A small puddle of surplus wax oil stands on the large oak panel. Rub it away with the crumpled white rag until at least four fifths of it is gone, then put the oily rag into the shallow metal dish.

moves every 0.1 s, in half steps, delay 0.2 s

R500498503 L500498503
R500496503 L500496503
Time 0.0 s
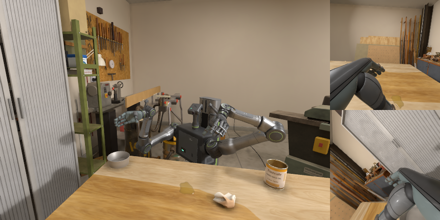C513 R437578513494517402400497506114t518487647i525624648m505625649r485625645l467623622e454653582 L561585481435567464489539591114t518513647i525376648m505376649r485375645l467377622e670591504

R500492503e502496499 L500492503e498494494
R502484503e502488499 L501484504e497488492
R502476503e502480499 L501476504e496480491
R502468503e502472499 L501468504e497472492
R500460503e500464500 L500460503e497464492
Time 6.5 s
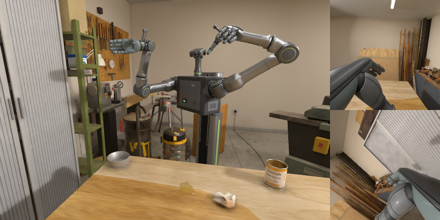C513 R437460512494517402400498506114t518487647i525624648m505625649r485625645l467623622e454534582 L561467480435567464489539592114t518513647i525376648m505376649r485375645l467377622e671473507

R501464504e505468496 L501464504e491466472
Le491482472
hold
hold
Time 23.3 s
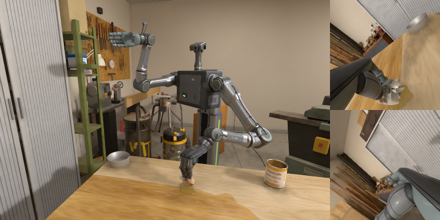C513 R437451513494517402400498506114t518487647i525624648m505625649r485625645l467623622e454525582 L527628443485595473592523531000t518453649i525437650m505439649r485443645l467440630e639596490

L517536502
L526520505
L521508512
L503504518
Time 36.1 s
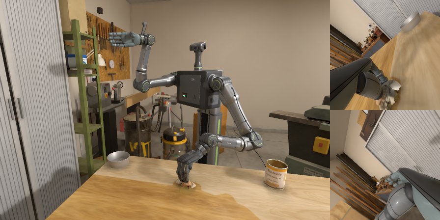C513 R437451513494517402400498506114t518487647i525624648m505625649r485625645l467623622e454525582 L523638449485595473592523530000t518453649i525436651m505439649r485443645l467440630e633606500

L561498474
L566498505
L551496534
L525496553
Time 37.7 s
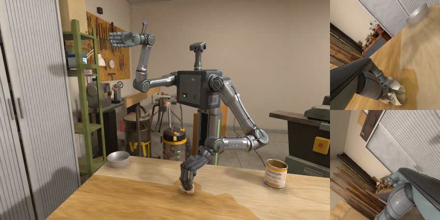C513 R437451512494517402400497506114t518487647i525624648m505625649r485625645l467623622e454525582 L528638436485595474592523530000t518453649i525436651m505439649r485443645l467440630e638598492

L489498556
L459498546
L441498522
L435496494
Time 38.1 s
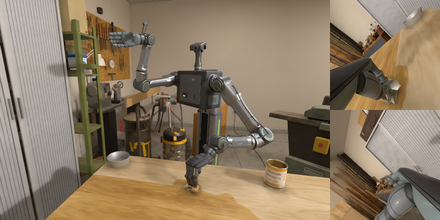C513 R437451513494517402400497506114t518487647i525624648m505625649r485625645l467623622e454525582 L533637443484595473592524530000t518453649i525436651m505439649r485443645l467440630e645597496

L449496469
L474496449
L507496450
L537496459
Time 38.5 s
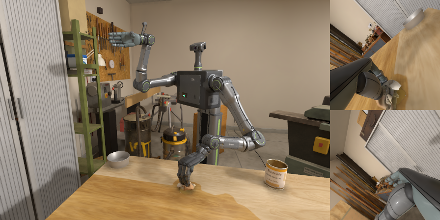C513 R437451513494517402400498506114t518487647i525624648m505625649r485625645l467623622e454525582 L523638443484595473592524530000t518453649i525436651m505439649r485443645l467440630e634604496

L543496477
L531498491
L514498499
hold
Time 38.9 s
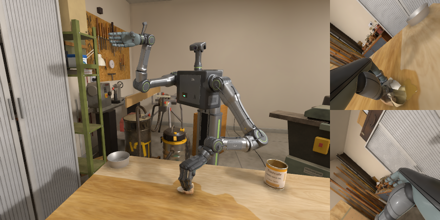C513 R437451512494517402400497506114t518487647i525624648m505625649r485625645l467623622e454525582 L527637435484595474592523530000t518453649i525436651m505439649r485443645l467440630e636599492

hold
hold
hold
hold
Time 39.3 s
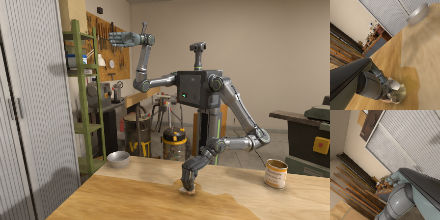C513 R437451513494517402400498506114t518487647i525624648m505625649r485625645l467623622e454525582 L528638435484595474592524530000t518453649i525436651m505439649r485443645l467440630e638598491

hold
L481500512
L464502522
L462502539
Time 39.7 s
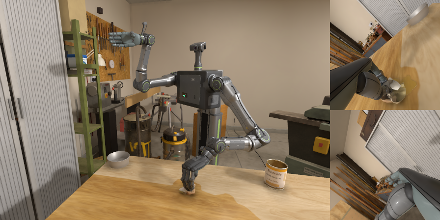C513 R437451513494517402400497506114t518487647i525624648m505625649r485625645l467623622e454525582 L528637435484595474592524530000t518453649i525436651m505439649r485443645l467440630e638598491

L480502550
L510500553
L534500542
L552498519
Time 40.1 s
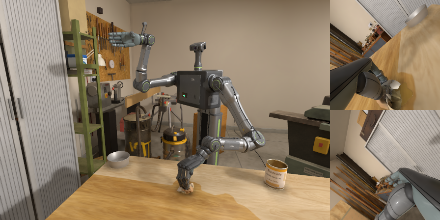C513 R437451513494517402400498506114t518487647i525624648m505625649r485625645l467623622e454525582 L523638440484595473592523530000t518453649i525436651m505439649r485443645l467440630e633603495

L558498497
L547498472
L531498459
L501498459
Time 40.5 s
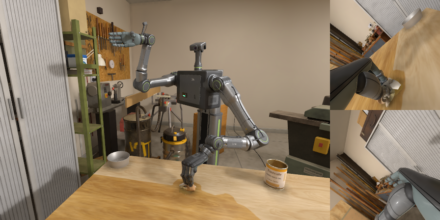C513 R437451513494517402400497506114t518487647i525624648m505625649r485625645l467623622e454525582 L530638444484595473592524530000t518453649i525436651m505439649r485443645l467440630e641601497

L477498470
L457496493498498501500
L450496517
L458496544
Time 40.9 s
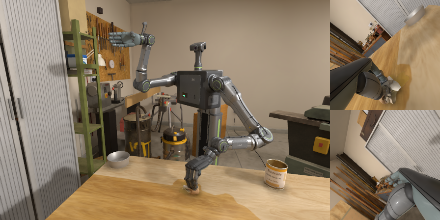C513 R437451513494517402400497506114t518487647i525624648m505625649r485625645l467623622e454525582 L532639437484595474592524530000t518453649i525436651m505439649r485443645l467440630e642597493

L476496561
L502498566
L526498558
L542498536
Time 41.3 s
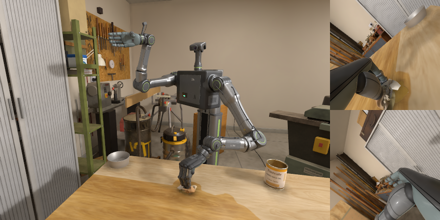C513 R437451513494517402400498506114t518487647i525624648m505625649r485625645l467623622e454525582 L525639442484595473592524531000t518453649i525436651m505439649r485443645l467440630e635603497

L546498511
L536498485
L517498467
L492498463
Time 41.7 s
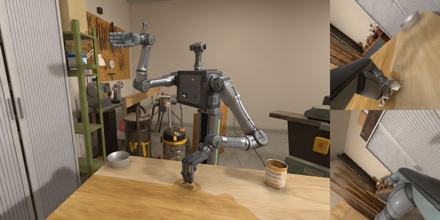C513 R437451513494517402400497506114t518487647i525624648m505625649r485625645l467623622e454525582 L531639450484595473592524531000t518453649i525436651m505439649r485443645l467440630e642603501

L467496470
L450496490
L444496512
L455496537
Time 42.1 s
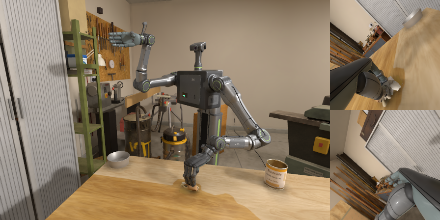C513 R437451513494517402400497506114t518487647i525624648m505625649r485625645l467623622e454525582 L531639444484595473592524531000t518453649i525436651m505439649r485443645l467440630e642600497

L471496552
L499498556
L521498547
L541498524
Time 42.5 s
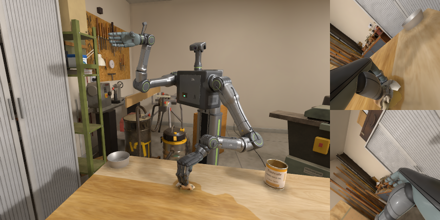C513 R437451513494517402400498506114t518487647i525624648m505625649r485625645l467623622e454525582 L523639448484595473592524531000t518453649i525436651m505439649r485443645l467440630e633607501

L544498499
L537498472
L518498454
L491498449
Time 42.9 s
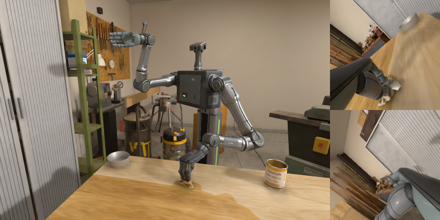C513 R437451513494517402400497506114t518487647i525624648m505625649r485625645l467623622e454525582 L528638453484595473592524531000t518453649i525436651m505439649r485443645l467440630e639606504

L468496454
L451496475
L446496498
L457496523
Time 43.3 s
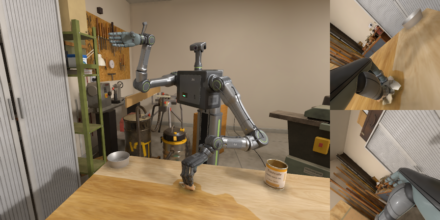C513 R437451513494517402400497506114t518487647i525624648m505625649r485625645l467623622e454525582 L528639444484595473592524531000t518453649i525436651m505439649r485443645l467440630e639602498

L476496538
L503496540
L527498532
L546498511
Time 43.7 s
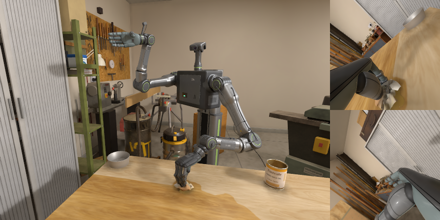C513 R437451513494517402400498506114t518487647i525624648m505625649r485625645l467623622e454525582 L520639446484595473592524531000t518453649i525436651m505439649r485443645l467440630e630607499

L550498487
L541498461
L523498445
L497498440
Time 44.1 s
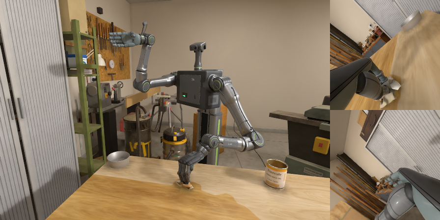C513 R437451513494517402400497506114t518487647i525624648m505625649r485625645l467623622e454525582 L526638448484595473592524531000t518453649i525436651m505439649r485443645l467440630e637605501

L475496447
L459496469
L454496492
L464496519
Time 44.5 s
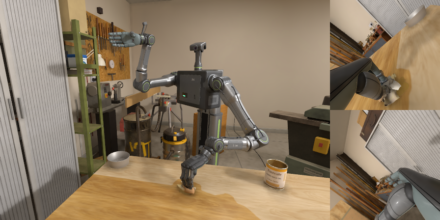C513 R437451513494517402400497506114t518487647i525624648m505625649r485625645l467623622e454525582 L527639439484595473592524531000t518453649i525436651m505439649r485443645l467440630e637600494

L482496536
L509496541
L534498535
L551498514
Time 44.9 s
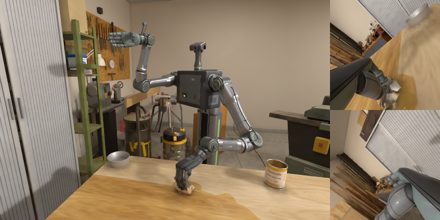C513 R437451513494517402400498506114t518487647i525624648m505625649r485625645l467623622e454525582 L521639439484595473592524531000t518453649i525436651m505439649r485443645l467440630e630604495

L557498492
L545498471
L530498460
L503498460
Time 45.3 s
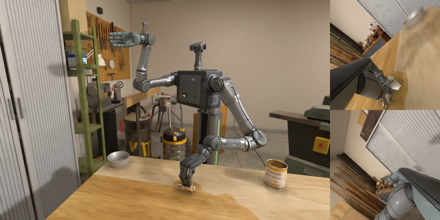C513 R437451513494517402400497506114t518487647i525624648m505625649r485625645l467623622e454525582 L528638442484595473592524531000t518453649i525436651m505439649r485443645l467440630e638602497

L479496468
L460496493
L452492513
L463476521
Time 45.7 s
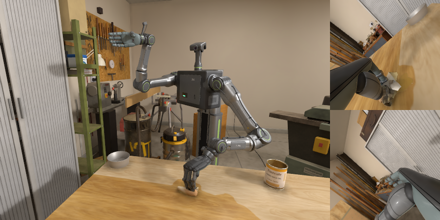C513 R437451513494517402400497506114t518487647i525624648m505625649r485625645l467623622e454525582 L530639436484595473592524531000t518453649i525436651m505439649r485443645l467440630e639598493

L474452519
L482426519
L478410524
L468404537
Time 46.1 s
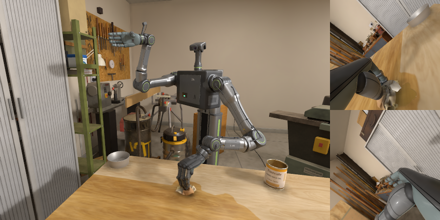C513 R437451513494517402400498506114t518487647i525624648m505625649r485625645l467623622e454525582 L523636438484595473592524531000t518453649i525436651m505439649r485443645l467440630e633601493

L458410547
L448424557
L443440561
L447458555
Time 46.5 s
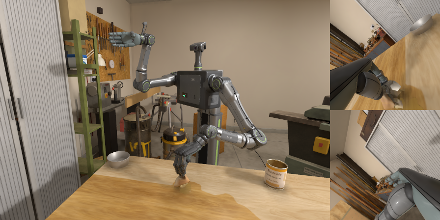C513 R437451513494517402400497506114t518487647i525624648m505625649r485625645l467623622e454525582 L518620443484595473592524531000t518453649i525436651m505439649r485443645l467440630e630598487

L457472545
L475484529
hold
L498496507
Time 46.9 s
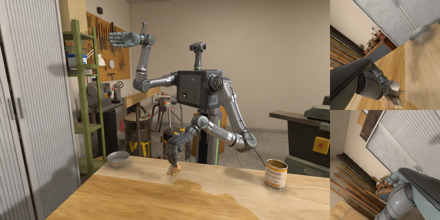C513 R437451513494517402400498506114t518487647i525624648m505625649r485625645l467623622e454525582 L509612452484595473592524531000t518453649i525436651m505439649r485443645l467440630e617603489

hold
hold
hold
hold
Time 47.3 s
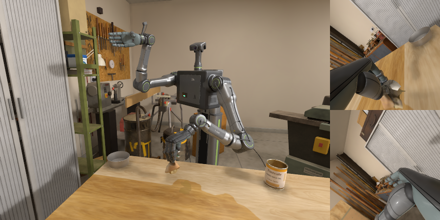C513 R437451513494517402400497506114t518487647i525624648m505625649r485625645l467623622e454525582 L507612454484595473592524531000t518453649i525436651m505439649r485443645l467440630e615604490

hold
L500496503
hold
hold
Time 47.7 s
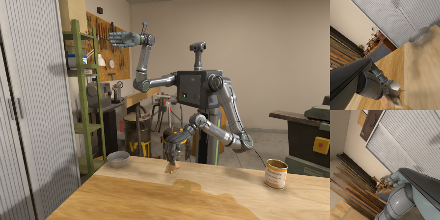C513 R437451513494517402400498506114t518487647i525624648m505625649r485625645l467623622e454525582 L507612454484595473592524531000t518453649i525436651m505439649r485443645l467440630e615604490

L500498503
hold
L502498503
L516502498
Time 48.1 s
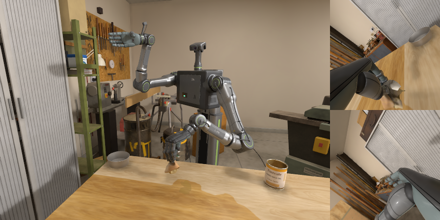C513 R437451513494517402400498506114t518487647i525624648m505625649r485625645l467623622e454525582 L507611454484595473592524531000t518453649i525436651m505439649r485443645l467440630e614604490

L534510492
L556518485
L572526483
L578540481500502500500
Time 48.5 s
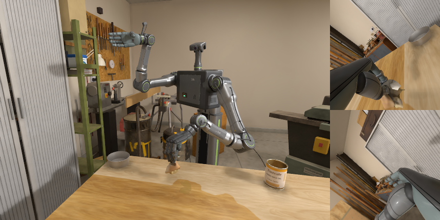C513 R437451513494517402400498506114t518487647i525624648m505625649r485625645l467623622e454525582 L509612453484595473592524531000t518453649i525436651m505439649r485443645l467440630e617603489

L577556482
L561572484
L543582490
L522578496
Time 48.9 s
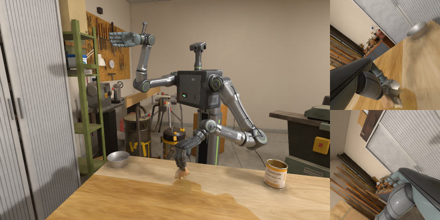C513 R437451513494517402400497506114t518487647i525624648m505625649r485625645l467623622e454525582 L522619450484595473592524530000t518453649i525436651m505439649r485443645l467440630e634597489

L514568502
L528542507
L552524513
L555508526
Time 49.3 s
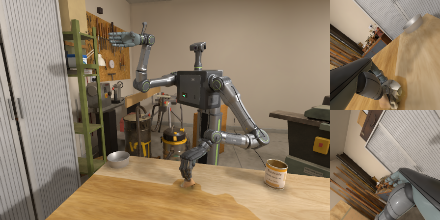C513 R437451513494517402400498506114t518487647i525624648m505625649r485625645l467623622e454525582 L527633448484595473592524530000t518453649i525436651m505439649r485443645l467440630e639601496

L539504541
L502502549502500499500
L468502547
L439502529
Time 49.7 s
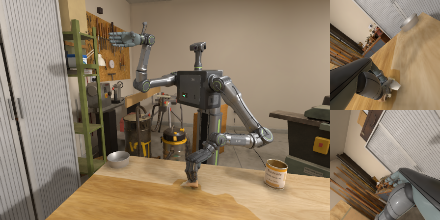C513 R437451513494517402400497506114t518487647i525624648m505625649r485625645l467623622e454525582 L535636451484595473592524530000t518453649i525436651m505439649r485443645l467440630e648599501

L423500508
L425498477
L435496454
L462496433
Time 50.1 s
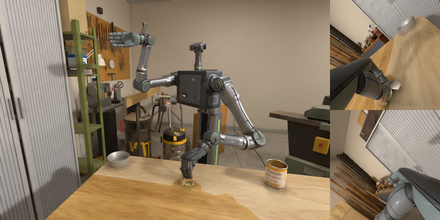C513 R437451513494517402400498506114t518487647i525624648m505625649r485625645l467623622e454525582 L527637457484595474592523530000t518453649i525436651m505439649r485443645l467440630e639607505

L492496423
L529496428
L557496442
L575496473
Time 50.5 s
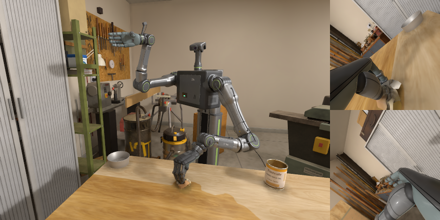C513 R437451512494517402400498506114t518487647i525624648m505625649r485625645l467623622e454525582 L519637447485595474593523530000t518453649i525436651m505439649r485443645l467440630e629607499

L582496506
L570496540
L549498565
L518498580
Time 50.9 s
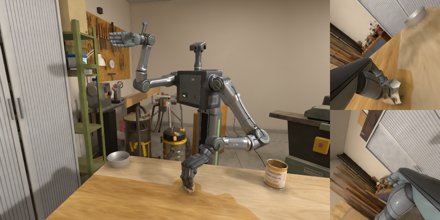C513 R437451513494517402400497506114t518487647i525624648m505625649r485625645l467623622e454525582 L530637440485595474592523530000t518453649i525436651m505439649r485443645l467440630e641598494

L484498582
L451498565
L430498543
L420498508
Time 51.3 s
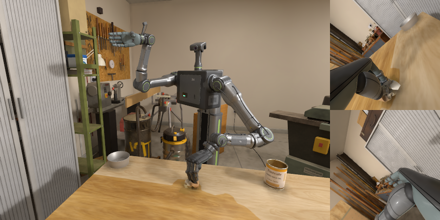C513 R437451513494517402400497506114t518487647i525624648m505625649r485625645l467623622e454525582 L535637452484595474592524530000t518453649i525436651m505439649r485443645l467440630e647600501

L423498475
L445498441
L470496420
L506496412
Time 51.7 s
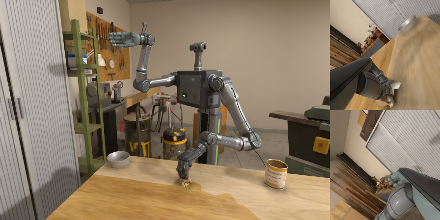C513 R437451513494517402400498506114t518487647i525624648m505625649r485625645l467623622e454525582 L522637455485595474592523530000t518453649i525436651m505439649r485443645l467440630e633609504

L536496418498500501500
L562496443
L577496472
L574496509
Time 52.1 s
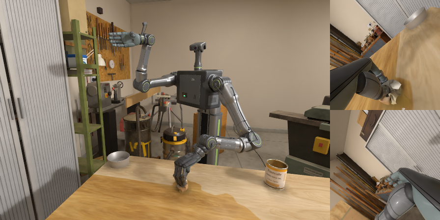C513 R437451512494517402400498506114t518487647i525624648m505625649r485625645l467623622e454525582 L521637441485595474593523530000t518453649i525436651m505439649r485443645l467440630e630603495

L561496537
L530498560
L500498570
L465498564
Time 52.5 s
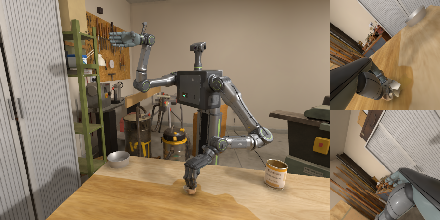C513 R437451513494517402400497506114t518487647i525624648m505625649r485625645l467623622e454525582 L533637439484595474592524530000t518453649i525436651m505439649r485443645l467440630e644596493

L439498546
L420496513
L415498484
L429498453
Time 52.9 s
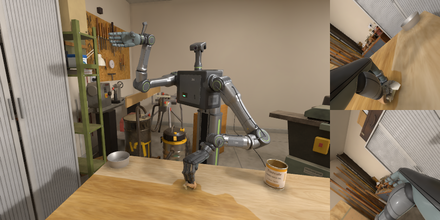C513 R437451513494517402400498506114t518487647i525624648m505625649r485625645l467623622e454525582 L529637449484595473592524530000t518453649i525436651m505439649r485443645l467440630e641602500

L452496433
L489496423
L520496424
L552496443
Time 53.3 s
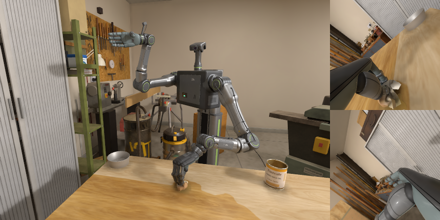C513 R437451512494517402400498506114t518487647i525624648m505625649r485625645l467623622e454525582 L517637443485595474592523530000t518453649i525436651m505439649r485443645l467440630e626607497

L572496466
L581496501
L574496532
L553498560
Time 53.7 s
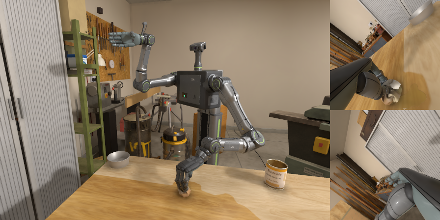C513 R437451512494517402400497506114t518487647i525624648m505625649r485625645l467623622e454525582 L523637432485595474592523530000t518453649i525436651m505439649r485443645l467440630e632599490

L526498578
L489498581
L459498571
L434498545
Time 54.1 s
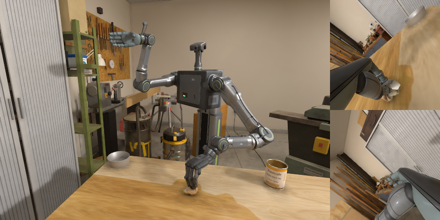C513 R437451513494517402400497506114t518487647i525624648m505625649r485625645l467623622e454525582 L533637440484595473592524530000t518453649i525436651m505439649r485443645l467440630e644596494

L420498518
L423496481
L438496451
L470496430
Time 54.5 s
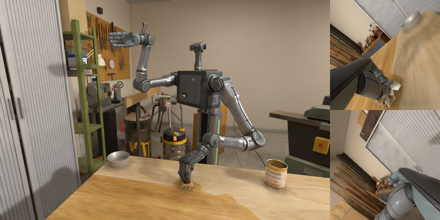C513 R437451513494517402400498506114t518487647i525624648m505625649r485625645l467623622e454525582 L524637449484595473592524530000t518453649i525436651m505439649r485443645l467440630e635605500

L501496422
L535496431
L561496449
L578496481
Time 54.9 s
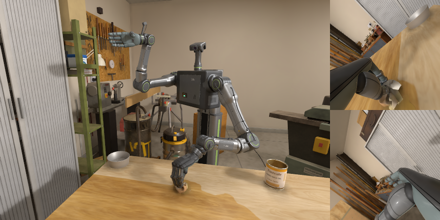C513 R437451512494517402400498506114t518487647i525624648m505625649r485625645l467623622e454525582 L516637438485595474593523530000t518453649i525436651m505439649r485443645l467440630e625604494

L580496512
L565496546
L545498566
L525498556
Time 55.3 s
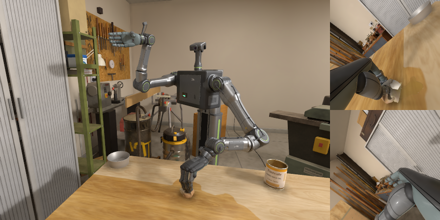C513 R437451513494517402400497506114t518487647i525624648m505625649r485625645l467623622e454525582 L528637432484595474592523530000t518453649i525436651m505439649r485443645l467440630e637596490

L511500534
L504498512
hold
hold
